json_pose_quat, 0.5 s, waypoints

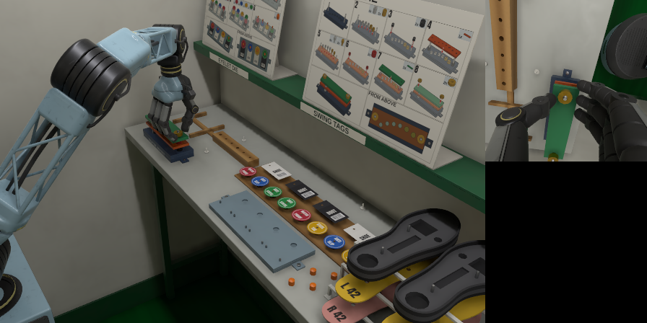R 691 215 102, 1 0 -100, -100 -6 -1, 36, tips 0 -30 176, 30 28 178, 0 29 179, -30 28 178. Base. Camera 68 -1015 783, 50 70 -51, 81 -58 -1
{"arm": {"position": [0.691, 0.215, 0.102], "rotation": [0.001, -0.729, 0.685, -0.003], "gripper": 0.036, "thumb": [0.000, -0.030, 0.176], "index": [0.030, 0.028, 0.178], "middle": [0.000, 0.029, 0.179], "ring": [-0.030, 0.028, 0.178]}, "base": [0.000, 0.000, 0.000]}

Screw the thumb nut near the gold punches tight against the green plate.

{"arm": {"rotation": [0.001, -0.722, 0.692, -0.003], "gripper": 0.020, "thumb": [0.000, -0.022, 0.176], "index": [0.030, 0.018, 0.178], "middle": [0.000, 0.019, 0.179], "ring": [-0.030, 0.019, 0.178]}}
